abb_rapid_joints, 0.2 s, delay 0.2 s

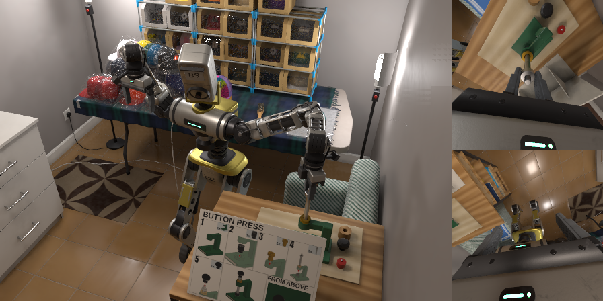R joints 163 16 -122 74 -24 108 -131, 328 -92 455, 0 0 -100, 0 -100 0, 110. L joints 22 122 -21 78 118 -100 112, 268 597 279, 0 0 -100, 73 68 1, 27. Torso joints 387. Base. Camera 1332 927 1221, -69 -43 -58, -53 85 0
T_ROB_R: MoveAbsJ [163.0,15.9,-121.9,74.1,-24.0,108.5,-131.5], vmax, fine, tool0;
T_ROB_R: g_MoveTo 110.0;
T_ROB_L: MoveAbsJ [22.2,122.0,-20.6,78.4,118.0,-99.8,111.8], vmax, fine, tool0;
T_ROB_L: g_MoveTo 27.2;
Set_torso [386.8];
Set_base [0.0,0.0,0.0];

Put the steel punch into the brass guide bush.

T_ROB_R: MoveAbsJ [163.0,15.9,-121.9,74.2,-24.0,108.4,-131.5], vmax, fine, tool0;
T_ROB_L: MoveAbsJ [27.5,119.5,-28.3,84.0,115.4,-94.6,113.9], vmax, fine, tool0;
T_ROB_L: g_MoveTo 0.4;
Set_base [-0.1,0.0,0.0];
